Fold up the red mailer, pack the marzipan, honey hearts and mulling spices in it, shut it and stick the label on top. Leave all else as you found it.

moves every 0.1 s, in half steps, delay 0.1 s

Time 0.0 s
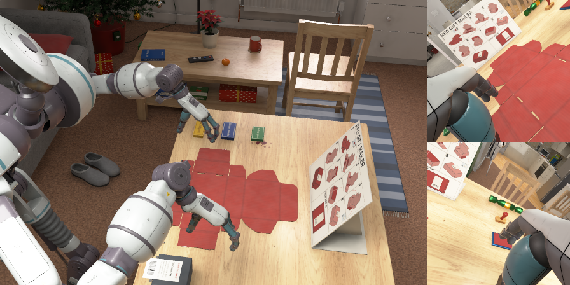C540 R505795486500600500594500465119t521486652i530630654m506630655e420762398 L491809626501600500407500536119t521513652i530370654m506370654e370793683

hold
B498501501
B493505503
B485511507
B476517510
B469523514
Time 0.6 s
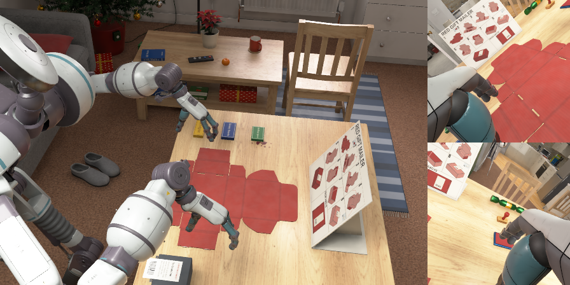C540 R504795489499600501594501466119t521486652i530630654m506630655e420762401 L489809629500600501406500535119t521513652i530370654m506370654e367793685

B462527516
B457531519
B452533521
B449536523
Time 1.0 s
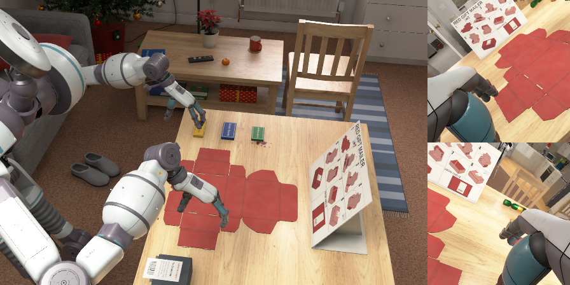C540 R496795511500600500595501470119t521486652i530630654m506630655e416762419 L474810650500600501405500531119t521513652i530370654m506370654e351793701

B446537524
B445538524
B445538524
B447538523
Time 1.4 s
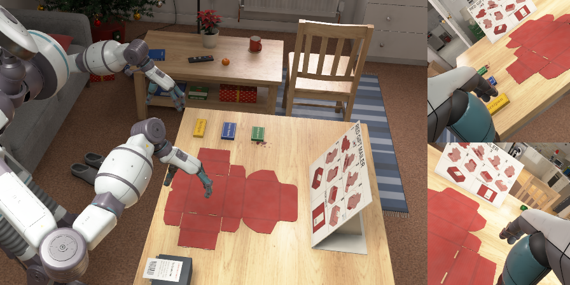C540 R482795542500600500597500476119t521486652i530630654m506630655e409762445 L452810679501600500403500524119t521513652i530370654m506370654e325793721

B450536522
B454532520
B459529518
B465525516
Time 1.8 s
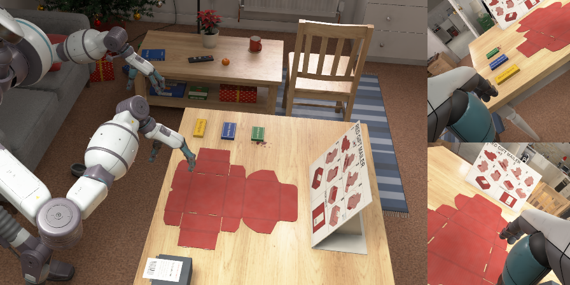C540 R467795572500600500598500482119t521486652i530630654m506630655e400762469 L429810706501600500402501518119t521513652i530370654m506370654e300794740

B471520513
B479515510
B487509506
hold
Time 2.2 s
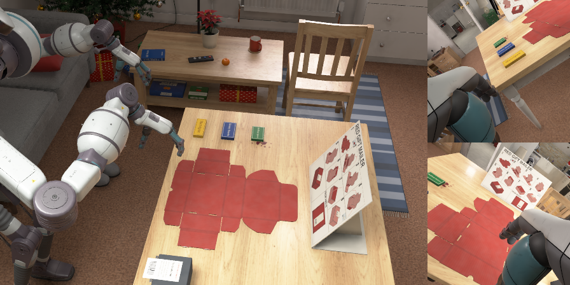C540 R457795588500600500599500486119t521486652i530630654m506630655e395762484 L413809722501600500401501515119t521513652i530370654m506370654e284794751

hold
hold
hold
hold
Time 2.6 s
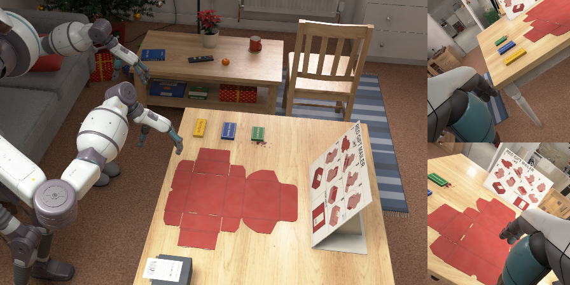C540 R457795589500600500599500486119t521486652i530630654m506630655e394762485 L413809723501600501401500514119t521514652i530370654m506370654e282794752

R499500499 L503502497
R512512475 L533508470
R528526449 L569514441
R537536434 L589518424
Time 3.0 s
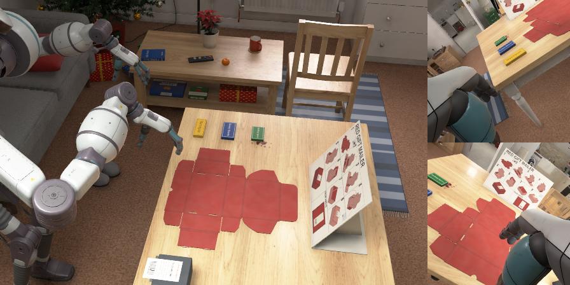C540 R457795589500600500599500487119t521486652i530630654m506630655e393762484 L414810721501600500401501514119t521514652i530370654m506370654e285793753

R537536434 L593520423
R534532436e467500462 L589520424
R532530439e469498466 L586518425
R530530444e471500470 L581516430e611478513
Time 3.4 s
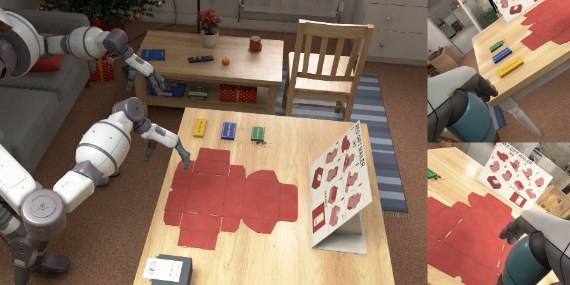C540 R465802575499600500599501486119t521486652i530630654m506630655e386763476 L432814706500600501401500514119t521514652i530370654m506370654e308789760

R528528447 L575514436e601478506
R526526451 L570516439
R525524452 L569516441
R525524452 L569516441
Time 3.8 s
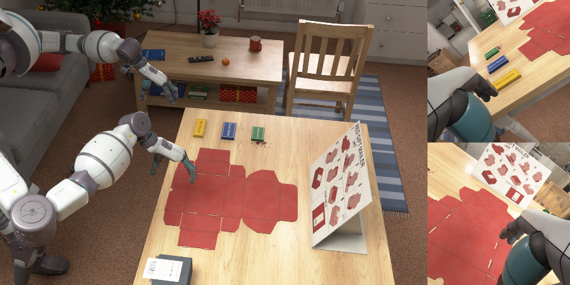C540 R471808565499600500599501486119t521486652i530630654m506630655e381763471 L448817693500600501401500514119t521514652i530370654m506370654e329785762

R528526447 L573516436
R532530442 L581518430
R532532439 L586518425499498499500
R533534438e479498481 L589518422
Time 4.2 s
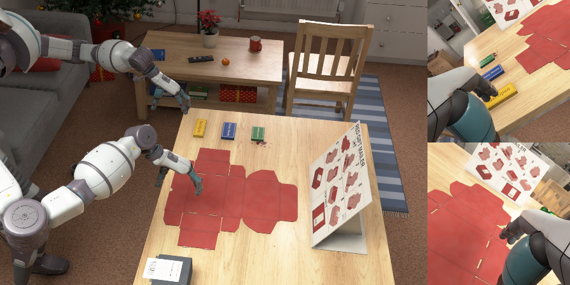C540 R476813555499600500599501486119t521486652i530630654m506630655e377764468 L462820681500600501401500514119t521514652i530370654m506370654e347794752

R534532436 L589518422
R534530436 L588518423
R533532435 L589520424
R533532435 L589520424
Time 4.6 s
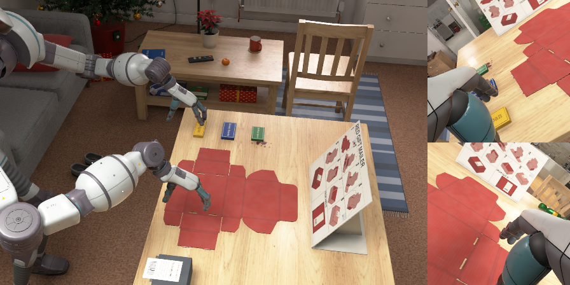C540 R483820542499600500599501487119t521486652i530630654m506630655e373764464 L480824665499600500401499513119t521514652i530370654m506370654e366803735

R533534438 L589520422
R533532438e491500492 L589520422499500499500
R533532438e494498495 L589520424
R534530436e496500496 L588520426
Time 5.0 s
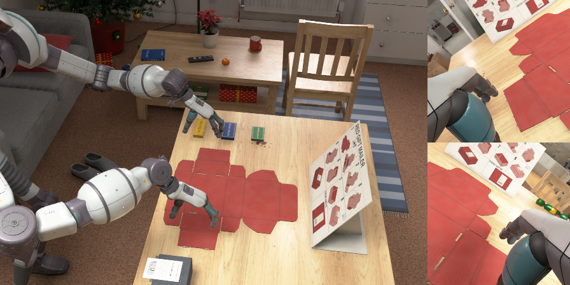C540 R490827529499600500599501487119t521486652i530630654m506630655e371765463 L498828650499600500401499513119t521514652i530370654m506370654e383807717

R524524454 L564514445
R510514477 L530510473
hold
hold
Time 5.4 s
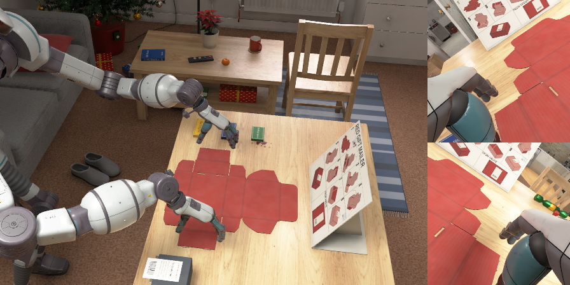C540 R495832520499600501599501486119t521486652i530630654m506630655e371766463 L511831638499600500401499514119t521514652i530370654m506370654e393807704

R499496501499500499500
R500500500
hold
R500502500 L501502499
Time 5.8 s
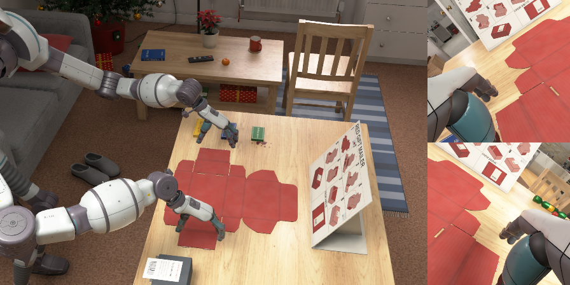C540 R495831520500600500599500486119t521486652i530630654m506630655e370766463 L511831639500600500401500513119t521514652i530370654m506370654e392807704

L501502499
hold
hold
hold
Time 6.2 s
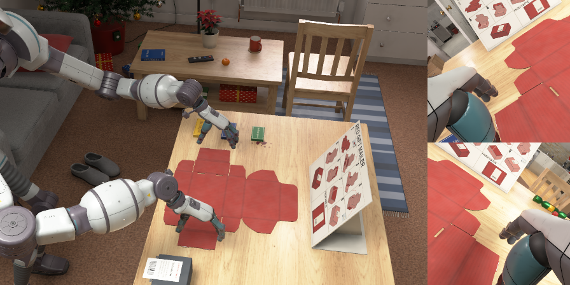C540 R495831520500600500599500486119t521486652i530630654m506630655e370766462 L511831639500600500401500513119t521514652i530370654m506370654e393807704

Re496514504
Re492538512
Re487558517
Re487566523
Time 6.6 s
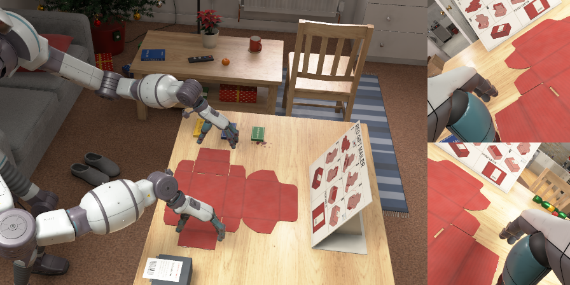C540 R495831520500600500599500486119t521486652i530630654m506630655e370769463 L511831639500600500401500513119t521514652i530370654m506370654e392807704

R501500501e485568527
Re487568532
Re489568536
Re489566539
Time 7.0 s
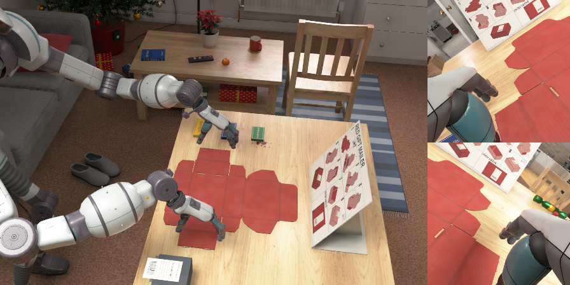C540 R495831520500600500599500486119t521486652i530630654m506630655e367782469 L511831639500600500401500513119t521514652i530370654m506370654e392807704

Re490566543
Re492564547
Re492564553
Re494562557
